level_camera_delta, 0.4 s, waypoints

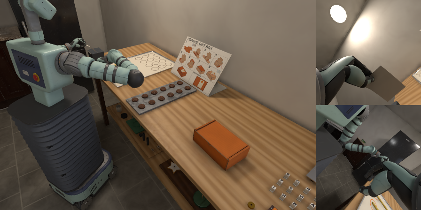R -394 614 1211, -31 93 22, -75 -37 54, 25, tips 13 21 104, 17 58 105, 4 58 105. L -584 565 1544, 65 45 61, -33 89 -31, 0, tips 12 -35 103, 16 -42 105, 4 -43 104. Base. Camera 757, 0 61 79, 100 0 0

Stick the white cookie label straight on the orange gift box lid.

R499500500t500500500i500500500m500499500 L556499422501486501500t502484493i500515493m500505497 B500501500
